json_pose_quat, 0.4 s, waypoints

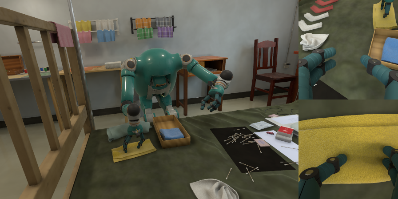R 599 -286 23, 0 -2 -100, 12 -99 2, 61, tips 0 -11 145, 12 67 147, -12 69 147. L 674 112 236, 34 -71 -62, -94 -24 -25, 42, tips 0 30 145, 12 -29 147, -12 -29 147. Base. Camera 1448 -365 597, -93 19 -32, 22 97 -6
{"right": {"position": [0.599, -0.286, 0.023], "rotation": [0.010, 0.998, 0.061, -0.001], "gripper": 0.061, "thumb": [0.000, -0.011, 0.145], "index": [0.012, 0.067, 0.147], "middle": [-0.012, 0.069, 0.147]}, "left": {"position": [0.674, 0.112, 0.236], "rotation": [0.170, 0.676, -0.594, 0.401], "gripper": 0.042, "thumb": [0.000, 0.030, 0.145], "index": [0.012, -0.029, 0.147], "middle": [-0.012, -0.029, 0.147]}, "base": [0.000, 0.000, 0.000]}

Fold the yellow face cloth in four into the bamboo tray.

{"right": {"position": [0.599, -0.287, 0.022], "gripper": 0.050, "index": [0.012, 0.057, 0.147], "middle": [-0.012, 0.056, 0.147]}, "left": {"middle": [-0.012, -0.030, 0.146]}}
